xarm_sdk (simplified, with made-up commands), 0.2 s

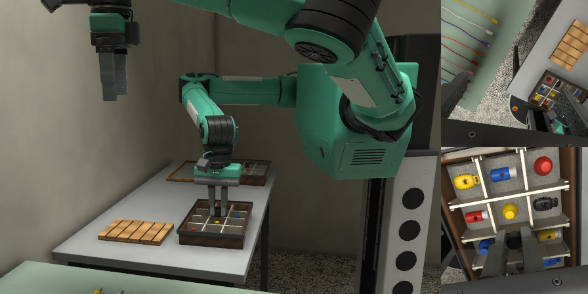R 428 125 52, 1 0 -100, 96 -29 0, 17. L 622 343 373, 0 0 -100, 0 -100 0, 110. Camera 508 1000 419, -10 -97 -22, -99 10 -1
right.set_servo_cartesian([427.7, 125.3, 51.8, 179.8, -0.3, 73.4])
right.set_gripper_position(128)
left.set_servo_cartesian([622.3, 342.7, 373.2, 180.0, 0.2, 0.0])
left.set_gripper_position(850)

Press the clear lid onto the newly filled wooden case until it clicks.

right.set_servo_cartesian([427.7, 125.2, 51.6, 179.8, -0.2, 73.4])
right.set_gripper_position(222)
left.set_servo_cartesian([622.7, 343.1, 373.8, 180.0, 0.1, 0.1])
